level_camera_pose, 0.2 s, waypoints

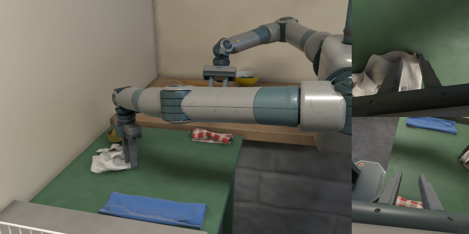R 133 516 1311, -20 71 -68, -96 0 28, 40. L -196 680 1176, 0 100 -1, 56 -1 -83, 38. Base. Camera 694, -2 39 92, 100 4 0
R533629578480571432404500528040 L451670544500600499556499417038 B500500500

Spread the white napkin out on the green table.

L451671544500600499556499417038
